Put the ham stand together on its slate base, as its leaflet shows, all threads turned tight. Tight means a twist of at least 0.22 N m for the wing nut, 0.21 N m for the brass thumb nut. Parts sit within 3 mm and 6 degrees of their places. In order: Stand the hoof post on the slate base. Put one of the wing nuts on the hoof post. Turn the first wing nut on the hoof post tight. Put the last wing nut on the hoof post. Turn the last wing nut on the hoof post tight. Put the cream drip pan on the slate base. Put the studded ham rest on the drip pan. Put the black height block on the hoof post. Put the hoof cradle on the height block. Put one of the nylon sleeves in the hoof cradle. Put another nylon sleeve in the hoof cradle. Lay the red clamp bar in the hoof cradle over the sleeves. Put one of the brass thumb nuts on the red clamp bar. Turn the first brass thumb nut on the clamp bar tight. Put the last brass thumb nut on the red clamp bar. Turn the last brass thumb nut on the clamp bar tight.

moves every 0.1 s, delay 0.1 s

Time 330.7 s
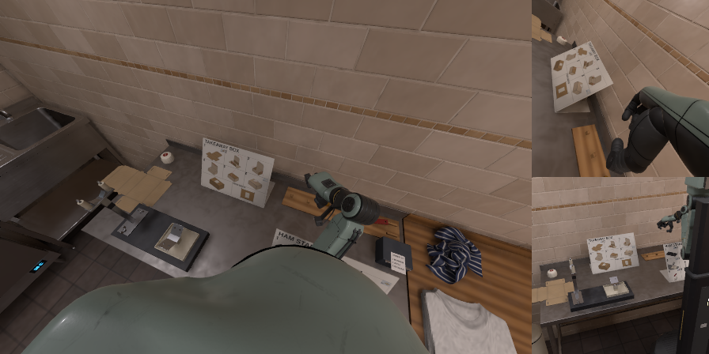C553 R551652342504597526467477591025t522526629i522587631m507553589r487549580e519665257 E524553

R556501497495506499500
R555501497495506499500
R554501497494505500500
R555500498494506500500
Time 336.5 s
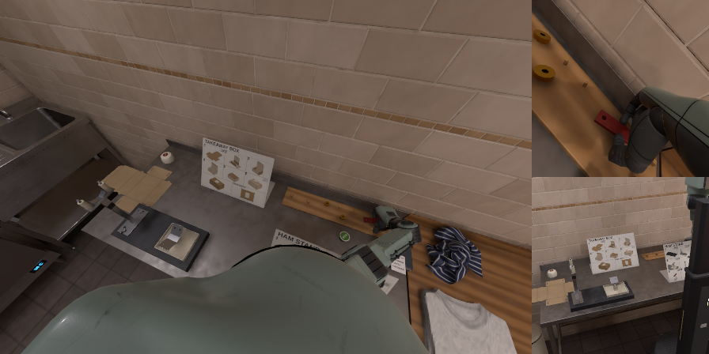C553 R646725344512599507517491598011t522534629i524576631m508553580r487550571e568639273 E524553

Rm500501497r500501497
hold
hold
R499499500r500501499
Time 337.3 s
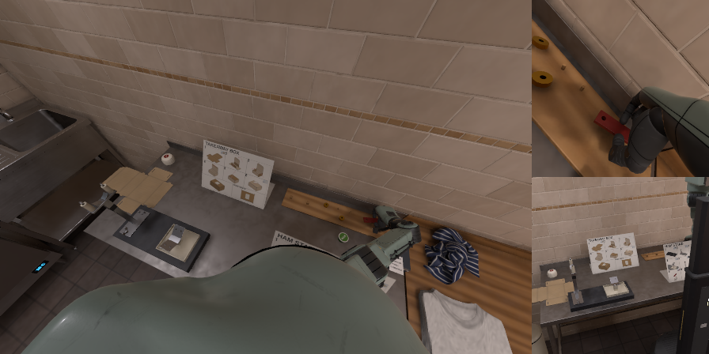C553 R646725344512599507517491598011t522534629i524575631m508554576r487551568e567640273 E524553

R499481499e501478501
R500489500e502485501
hold
hold
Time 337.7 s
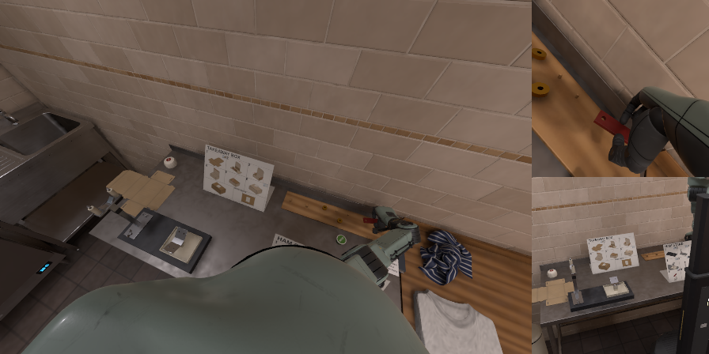C553 R646726344512599507517491598011t522534629i524575631m508554576r487552568e568639273 E524553

hold
hold
hold
R493494502499498501500
R485487504499496502500
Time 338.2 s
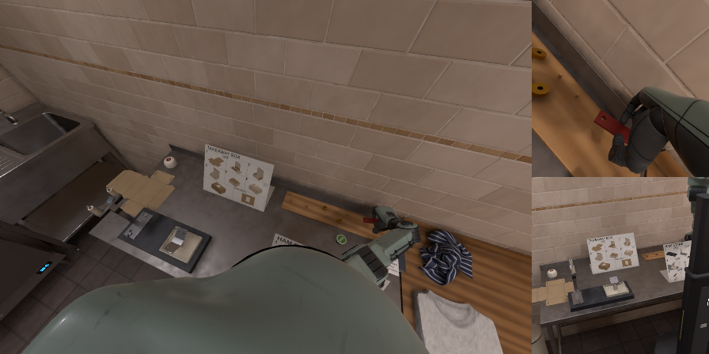C553 R646725344512599507517491598011t522534629i524575631m508554576r487552568e568639273 E524553

R477481506498494503500
R471476506497492503500
R466472506497491503500
R462471506497491504500
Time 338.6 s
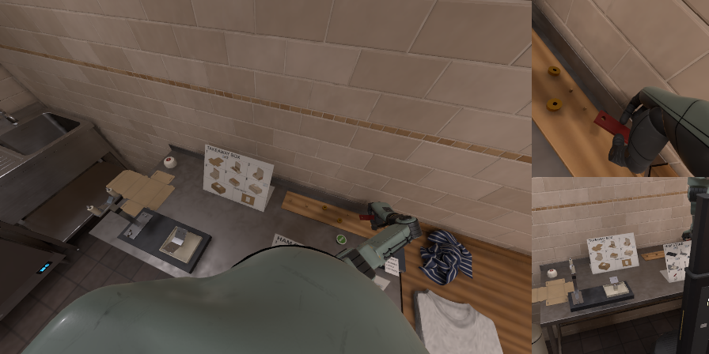C553 R637717346508600505508494600011t522534629i524575631m508554576r487551568e560645272 E524553

R459469506496492504500
R457469506496492503500
R454470506497491503500
R452472505497491502500
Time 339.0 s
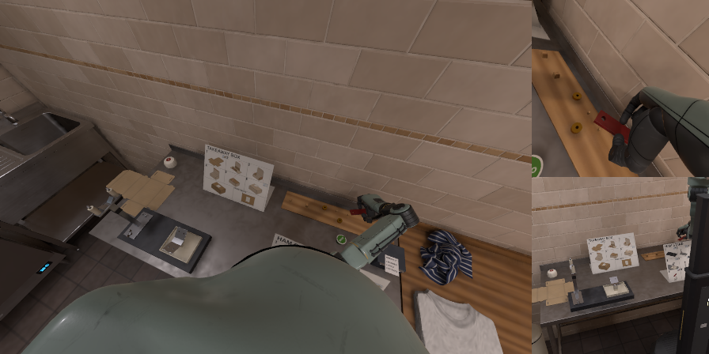C553 R619704348505600501496499600011t522534629i524575631m508554576r487551568e550651271 E524553

R452474505498492502500
R451475505499492502500
R449478504499492502500
R448481504499492502500
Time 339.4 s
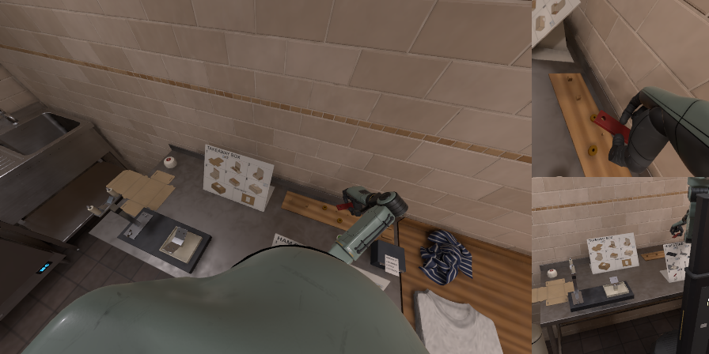C553 R598692350504600499483502599011t522534629i524575631m508554576r487551568e541656270 E524553

R447483503500493501500
R446485503501493501500
R446487502501493501500
R446489501501493502500
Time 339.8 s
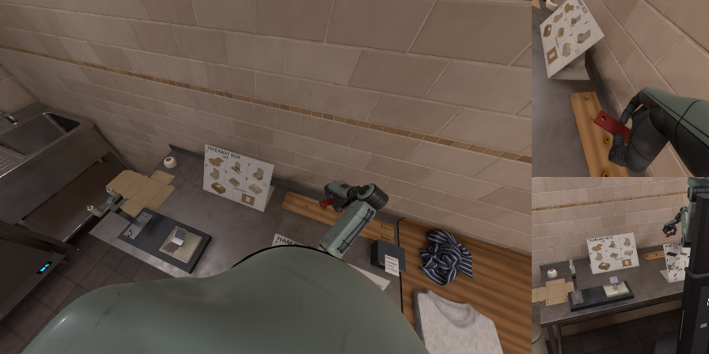C553 R574684351504600499473502596011t522534629i524575631m508554576r487551568e530660267 E524553

R445490501501493502500
R445491501502493502500
R445491501502494502500
R445491500502494501500t502515493
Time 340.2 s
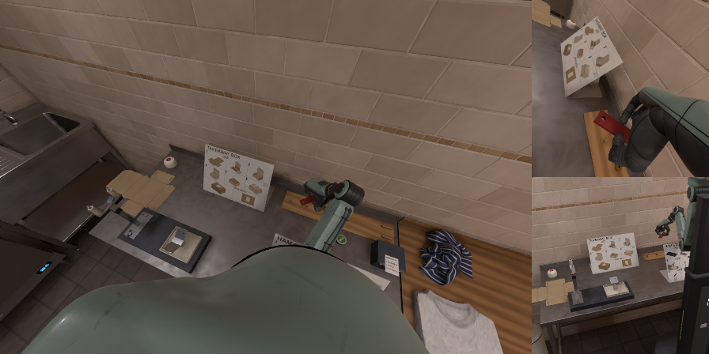C553 R550680352503600502463499593011t522534629i524575631m508554576r487551568e520663263 E524553

R445492500502493501500
R445492500502493502500
R446492500502493502500
R446493501502493502500
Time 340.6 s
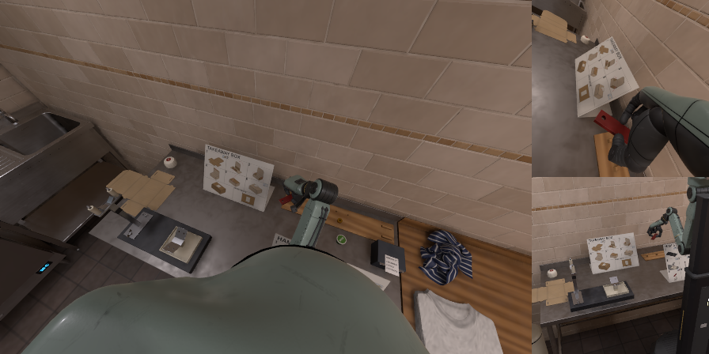C553 R526676352502600505455497589011t523534629i524575631m508554576r487551568e513665259 E524553

R445492501502493502500
R445492501502493502500
R445493501501493502500
R445493501501493502500
